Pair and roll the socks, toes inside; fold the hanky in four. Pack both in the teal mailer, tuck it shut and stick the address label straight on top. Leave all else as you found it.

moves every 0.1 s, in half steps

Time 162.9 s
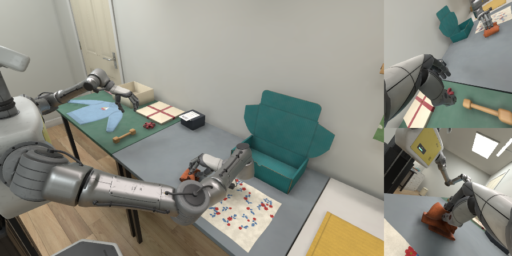C531 R505670434437573526432432526004t516537634i525557636m506559637r489553632e499628359 L413638530517598500402517499056t513486634i524414635m507413635r489413632e300630526

R505506495t504535485
R497500497498498500500t504535485m499485493
Rt504535485
Rt504535484
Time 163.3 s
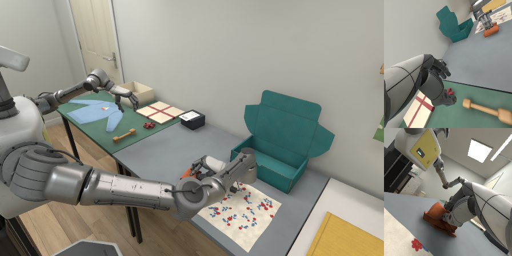C531 R506670434434570526434429525004t516537635i525557636m504558637r489552632e498629361 L413638530518598500402518499056t513486634i524414635m507413635r489413632e300630526

Rt504535484
Rt504535484
Rt504535484
Rt504535484
Rt504535484
Rt504535484
Rt504535484
Rt504535484
Rt504535484
Rt504535484
Rt504535484
Rt504535484
Rt504535484
Rt504535484
Rt504535484
Rt504535484
Rt504535484
Rt504535484
Rt504535484
Rt504535484
Rt504535484
Rt504535484
Rt504535484
Rt504535484
Rt504535484
Rt504535484
Rt504535484
Rt504535484
R505502495499500496500t504535484
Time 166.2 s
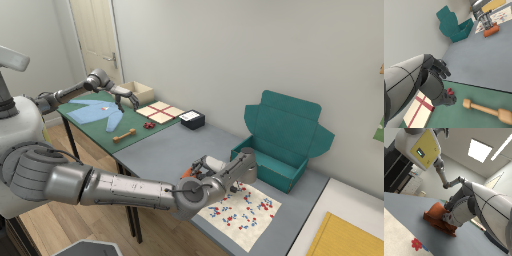C531 R506671434434571526434429525004t516537635i525557636m504558637r489552632e498629361 L413638530517598500402517499056t513486634i524414635m507413635r489413632e300630526

R512504492496500491500t504535484
R516506491495500487500t504535484
R516506491495500487500t504535484
R512504492496500491500t504535484
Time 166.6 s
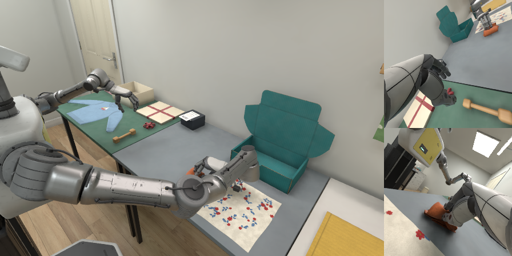C531 R510672432440577523428436527004t516537635i525557636m504558637r489552632e499627362 L413638530517598500402517499056t513486634i524414635m507413635r489413632e300630526

Rt504535484
Rt504535484
R498502498500500498500t504535484
Rt504535484
Rt504535484
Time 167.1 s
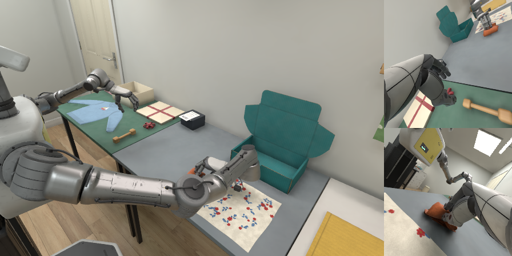C531 R510672432441577523428437527004t516537635i525557636m504558637r489552632e499627362 L413638530517598500402517499056t513486634i524414635m507413635r489413632e300630526

Rt504535484
Rt504535485 L503498497t500501500i500498500m500499500r500498500
R492494500t502524491i497487495m502495496r500508501 L527506480500490502500t499504500i500495500m500495500r500495500
R485484503t498495500i501517503m502520501r500522502 L559516458499478506500t499508500i500491500m500492500r500491500
R492478500t495469500i500534501m502541500r500542501 L581522443498472508500t498510500i500489500m500490500r500489500
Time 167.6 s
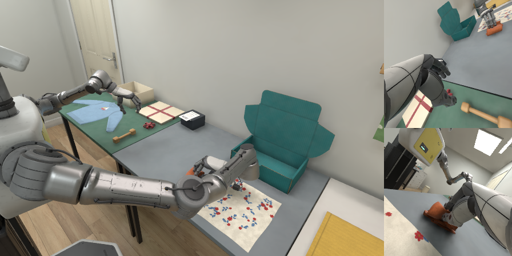C531 R509671433441578523427437528007t516538634i525560637m506562637r489560633e499627360 L419640527515599501402515492064t512489634i524409635m507409635r489408632e306632528

R501474496t494462499i500539498m501534498r500541498 L586522438498470508500t499509500m500492500
R510468494t495467498i498529496r500527497e507478506 L584520437498470508500e633544502
R516460491t498487498i499515497m500509497 L582520437499468506500
R519452490t500498499i500505499 L584522439499468506500
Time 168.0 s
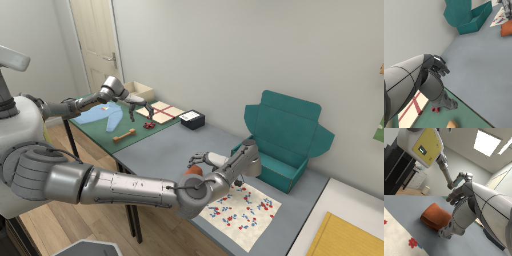C531 R511665432441578523427437528080t510501633i524599635m507596635r489600631e500623359 L436645515509600501405509470080t511498634i524401635m507401635r489401632e332640529

R517446489 L584524439498470508500
R505448495490504481500t500501500m500501500 L584522439498470508500
R487456501479510458500 L584522439498470508500
R474462506474514445500e513434425 L581522441499470506500
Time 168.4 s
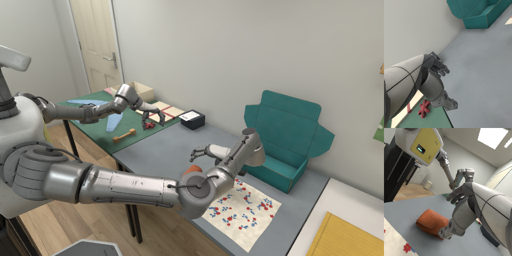C531 R513657431449583520423445532082t511502633i525600635m506600635r489600631e503616352 L452650504504600501412504452081t511498634i524401635m507401635r489400632e360644523

R472464508474516443500 L579522442499472506500
R472470514473522447500 L555514459499480504500
R475476519473532455500 L522506483
R474480525475544467500 L500502498
